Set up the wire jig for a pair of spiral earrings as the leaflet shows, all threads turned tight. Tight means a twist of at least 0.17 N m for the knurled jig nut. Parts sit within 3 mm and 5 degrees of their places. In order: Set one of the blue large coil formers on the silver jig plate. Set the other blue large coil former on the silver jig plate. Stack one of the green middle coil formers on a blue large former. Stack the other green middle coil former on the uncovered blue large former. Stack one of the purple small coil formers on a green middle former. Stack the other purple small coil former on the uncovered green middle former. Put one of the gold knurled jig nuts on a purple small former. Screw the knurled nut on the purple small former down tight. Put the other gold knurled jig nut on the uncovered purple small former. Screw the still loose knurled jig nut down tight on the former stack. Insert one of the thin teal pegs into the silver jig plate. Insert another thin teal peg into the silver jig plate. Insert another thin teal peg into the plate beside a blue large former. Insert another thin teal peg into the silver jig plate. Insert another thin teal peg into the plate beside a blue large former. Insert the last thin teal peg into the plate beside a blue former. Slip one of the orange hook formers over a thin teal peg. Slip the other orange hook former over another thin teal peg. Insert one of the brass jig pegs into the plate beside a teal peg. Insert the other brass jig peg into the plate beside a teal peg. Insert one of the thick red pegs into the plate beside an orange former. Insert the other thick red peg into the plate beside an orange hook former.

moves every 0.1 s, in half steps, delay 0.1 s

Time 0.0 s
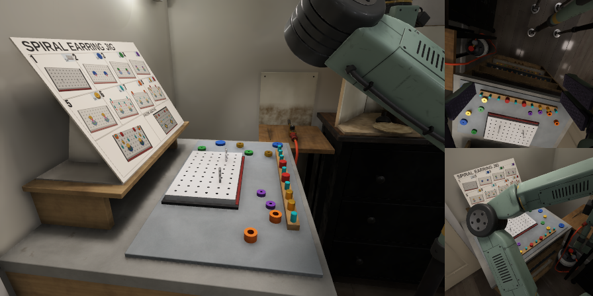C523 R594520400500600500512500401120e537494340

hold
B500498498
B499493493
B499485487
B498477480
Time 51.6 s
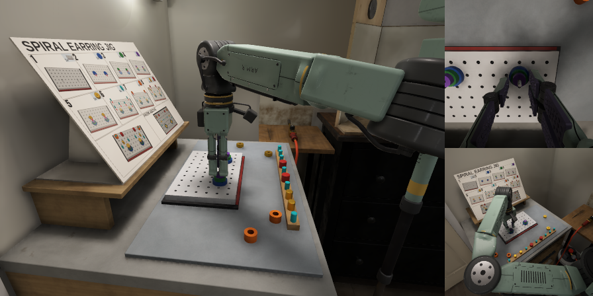C523 R499565384500600500486500401034e557516316

R550454565500508500500
R558468579500508500500
R562484583500508500500
R566494585500510500500
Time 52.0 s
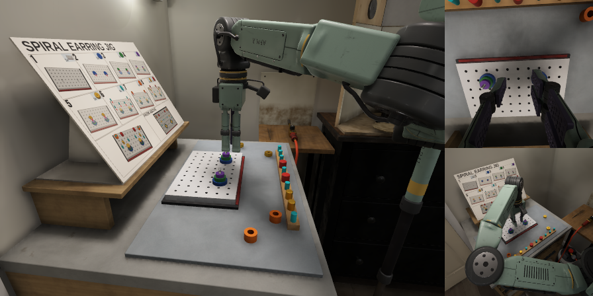C523 R510556398500600500480500402039e555509322

R565504584500510497500
R565510587500510497500
R564520585502508499500e459506548
R561528579500508500500e453520550
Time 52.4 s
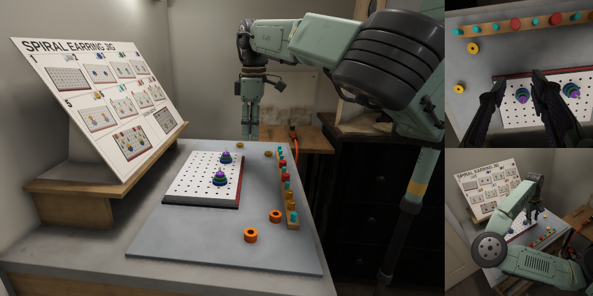C523 R524557416500600499473499404039e548507332

R557542575502508499500e454522551
R551552567502508499500
R538558552502510499500
R524556532502510499500
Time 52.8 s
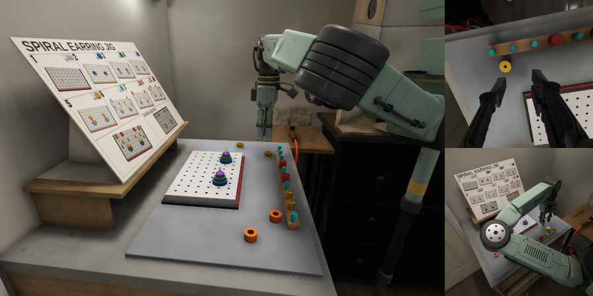C523 R536567432500600499467499406039e539511343

R510546515503506500500
R505534506501504502500
R501516502500502500500
hold
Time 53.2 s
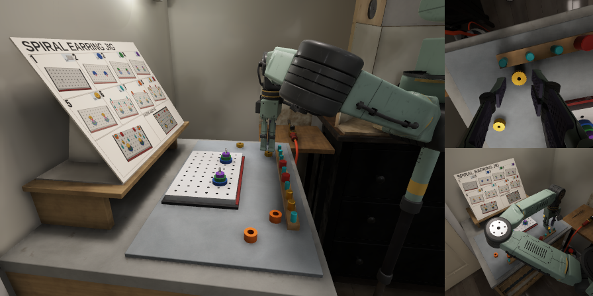C523 R539576435500600500463500407039e537514345

hold
hold
hold
R499516498
R499532498
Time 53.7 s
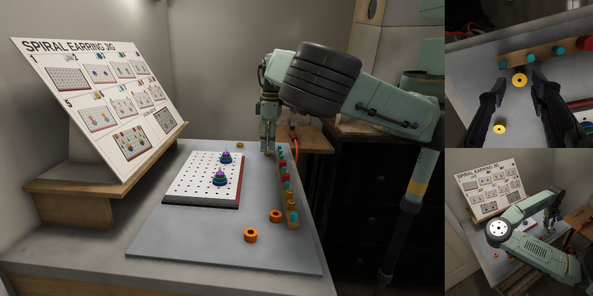C523 R539576435500600500463500407039e537514344

R500530500
R501518502
R501508502
hold
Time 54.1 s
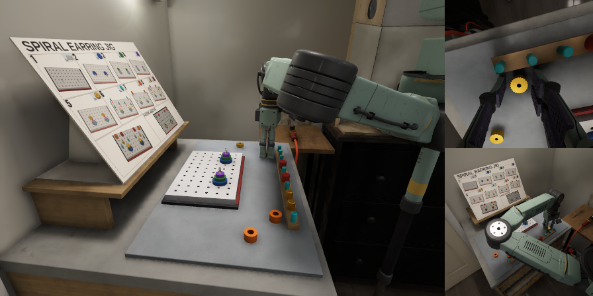C523 R538581435500600500463500407039e536517345

hold
R500500500500500500461
hold
hold
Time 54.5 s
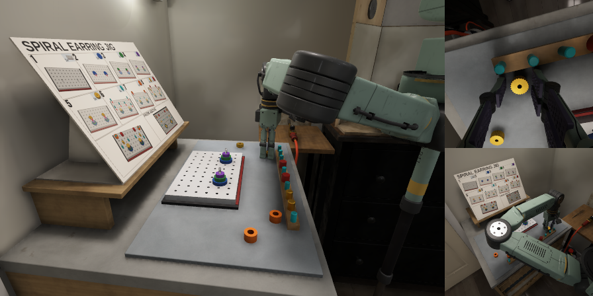C523 R539582435500600500463500407037e536517345

hold
hold
hold
hold
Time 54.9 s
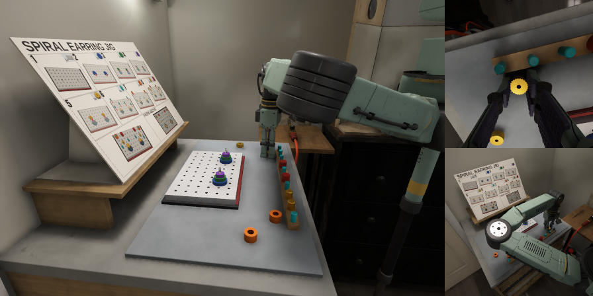C523 R539582435500600500463500407023e536517345

hold
hold
hold
R500490500
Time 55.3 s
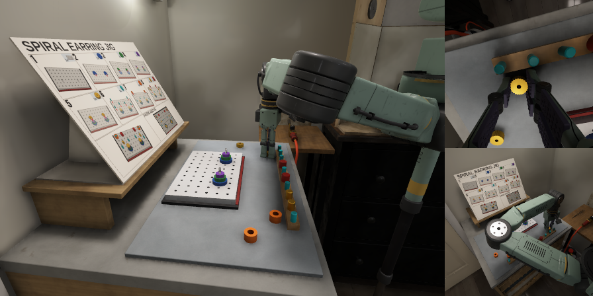C523 R539582435500600500463500407022e536517345

R499478498500498500500
R491460489500488500500
R484446477500478500500
R468442456500470500500
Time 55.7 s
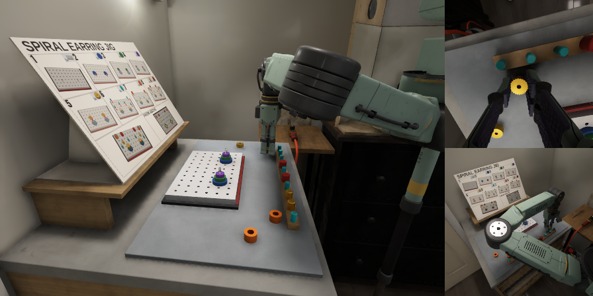C523 R537576433500600500468500405022e539513342

R454448439500466500500
R443458425500464500500
R440470422500464500500
R437476419498464501500
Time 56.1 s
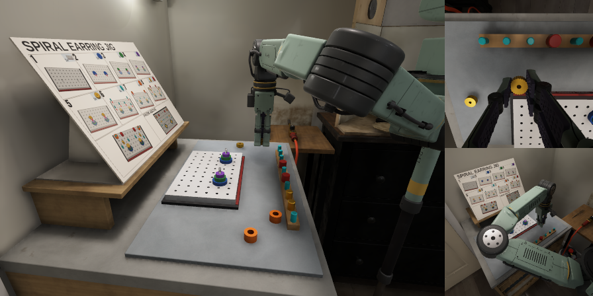C523 R527565420500600500493501400022e547511330

R437482419498464501500
R436488418498464501500
R438492417500464500500e536498465
R440496420500466500500e531498471
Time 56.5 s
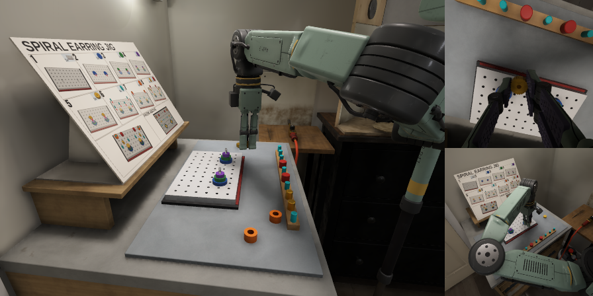C523 R515562405500600500517500401022e553511323

R441500424498464501500e524496479
R447504434498464501500
R459508448498466501500
R472512464498474501500
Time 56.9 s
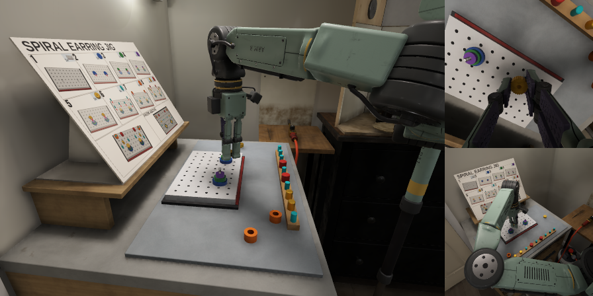C523 R502562387500600500545500411022e559511317

R484512477500482500500
R493508488
hold
R500500500498500501500
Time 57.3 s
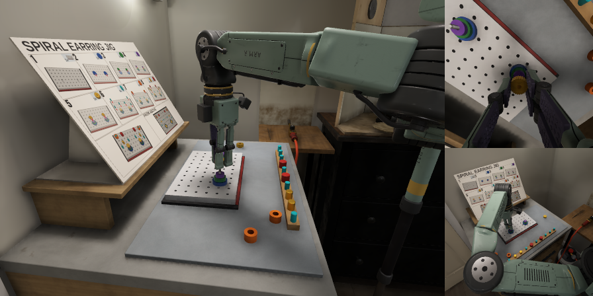C523 R499564383500600500555500416022e560512316

hold
hold
R501502502
R501506502
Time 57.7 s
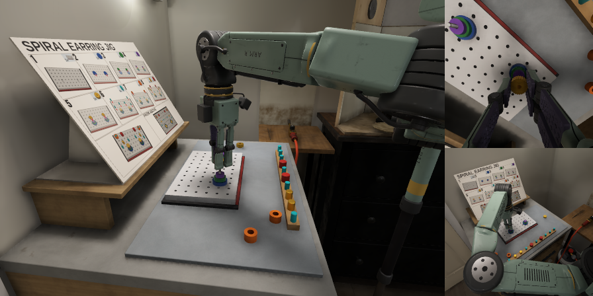C523 R499564383500600500555500416022e560511317

R500508500
R500508500
R500506500
R500506500
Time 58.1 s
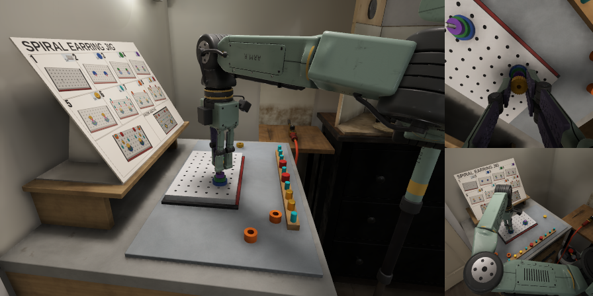C523 R499566383500600500555500416022e559512316

hold
R500502500
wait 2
R500506500
R500510500
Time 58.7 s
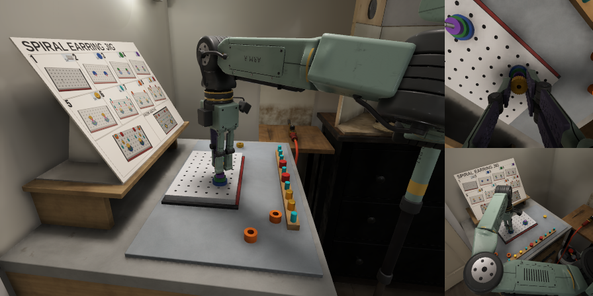C523 R499567383500600500555500416022e559513316

R500512500
R500508500500506500500
R500504500500532500500
R500502500500562500500
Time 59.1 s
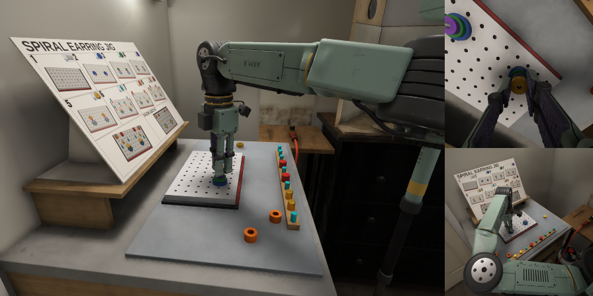C523 R499569383500600500551500414022e559514316

R500502500500586500500
R500502500500600500500
R500502500500608500500
R500502500500604500500
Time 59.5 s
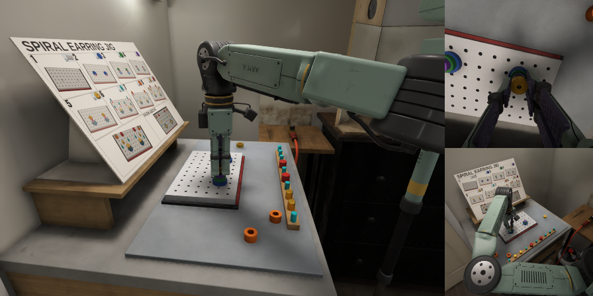C523 R499569383500600500488500401022e557520315

R500502500500584500500
R500502500500558500512
R500502500500528500500
hold
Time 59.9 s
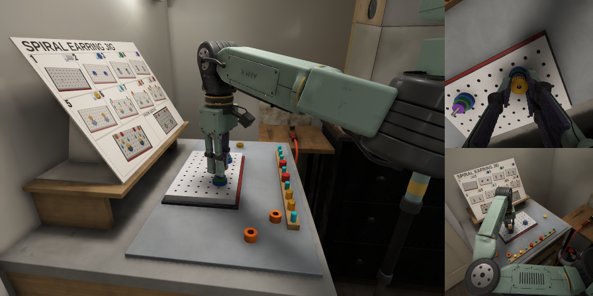C523 R499569383500600500438500421027e556524315

hold
R500500500500500500500
R500504500
R500510500500492500500
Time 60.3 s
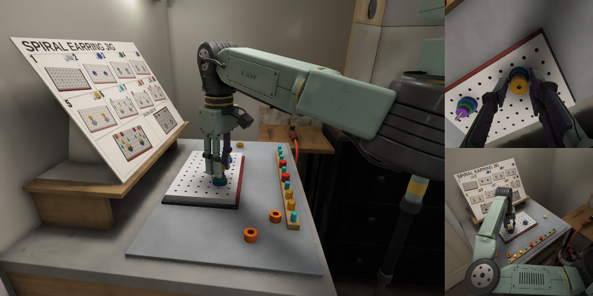C523 R499569383500600500437500422034e556524315

R500508500500456500500
R499502498500416500500
R499500498500394500500
R500500500500390500500e510466502
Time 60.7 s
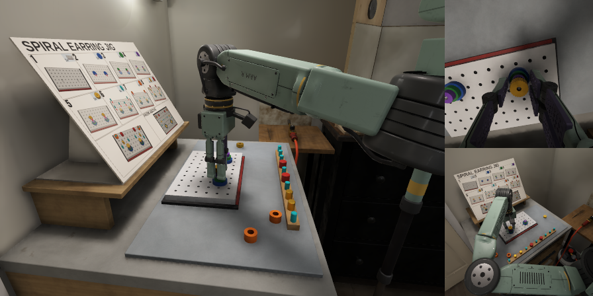C523 R499570383500600500484500401034e557521315

R500500500500386500500
R500498500500388500500
R500500500500390500500
R500500500500388500500
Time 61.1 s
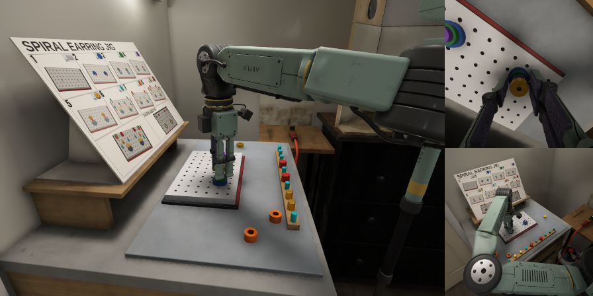C523 R499570383500600500563500422034e559514316

R500500500500388500500e504494499
R500500500501386502500
R500500500500388500500e504490502
R500498500500388500500e497506500
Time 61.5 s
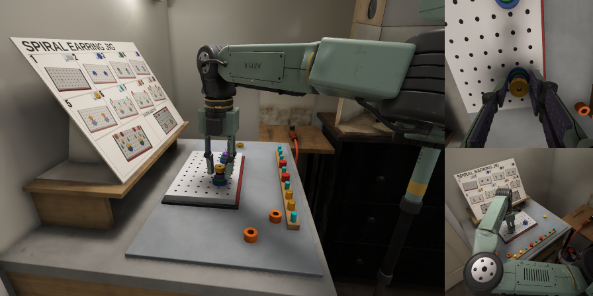C523 R499570383500600500600500494034e560511316

R500500500500388500500
R500502500500388500500e499506498
R500500500500386500500e500502500
R500500500500388500500e501494502
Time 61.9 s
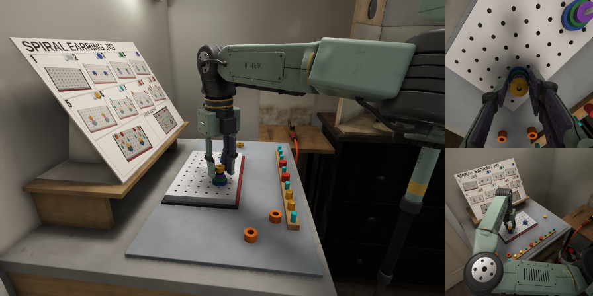C523 R499570383500600500572500569034e560513316

R500500500500386500500e500500500
R500500500500388500500
R500500500500388500500e497506500
R500498500500386500500e499504498
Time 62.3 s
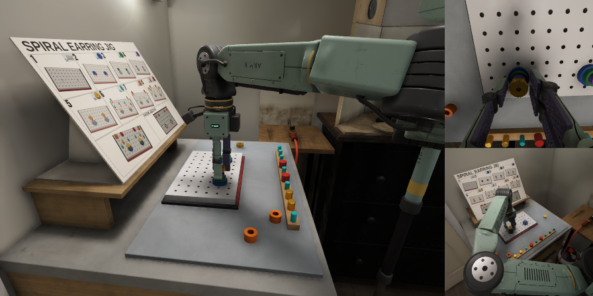C523 R499570383500600500507500600034e560511316

R500500500500386500500e500498500
R500500500500388500500e498500501
R500500500500388500500e501496502
R500500500500386500500e497506500
